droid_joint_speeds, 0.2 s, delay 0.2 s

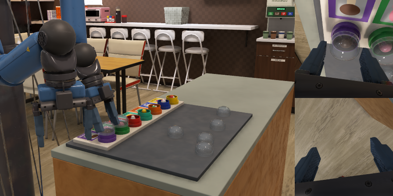R joints 5 16 99 0 -115 29, 515 -251 940, 0 0 -100, 56 83 0, 94. L joints -40 -1 106 -14 -88 38, 428 -6 875, 37 0 -93, 0 100 0, 63. Torso joints 737. Base. Camera 1062 -728 1226, -54 80 -27, 83 56 -1

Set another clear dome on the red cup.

[0.00, 0.00, 0.00, 0.00, 0.00, 0.00, 0.00, 0.51, 0.32, -0.22, 0.26, 0.06, -0.74, 0.33, 0.000, 0.000, 0.000, 0.00]
